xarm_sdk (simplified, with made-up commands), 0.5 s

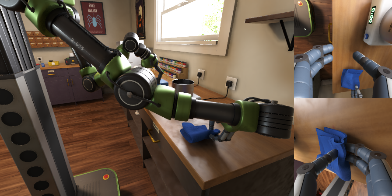R 622 -379 914, 4 49 -87, -8 -86 -50, 10, tips 0 -16 145, 12 12 145, -12 10 146. L 494 -48 1049, 18 -1 -98, 98 -2 18, 38, tips 0 28 145, 12 -27 147, -12 -27 146. Camera 232 -733 1257, 29 88 -38, 95 -32 -2
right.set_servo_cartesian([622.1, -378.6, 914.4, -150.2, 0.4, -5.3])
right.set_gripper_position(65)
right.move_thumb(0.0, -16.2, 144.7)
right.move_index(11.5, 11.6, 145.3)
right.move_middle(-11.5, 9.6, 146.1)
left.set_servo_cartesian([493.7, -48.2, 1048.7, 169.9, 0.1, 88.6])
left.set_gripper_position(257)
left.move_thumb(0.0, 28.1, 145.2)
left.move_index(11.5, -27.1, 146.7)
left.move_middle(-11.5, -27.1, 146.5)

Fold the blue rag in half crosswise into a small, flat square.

right.set_servo_cartesian([619.0, -404.2, 899.9, -149.9, 0.3, -5.3])
right.set_gripper_position(1)
right.move_thumb(0.0, -9.0, 142.7)
right.move_index(11.5, 7.7, 144.6)
right.move_middle(-11.5, 4.8, 144.2)
left.set_servo_cartesian([493.6, -48.1, 1048.8, 169.9, 0.1, 88.6])
left.set_gripper_position(258)
left.move_thumb(0.0, 29.1, 145.2)
left.move_index(11.5, -27.8, 146.4)
left.move_middle(-11.5, -27.2, 146.4)
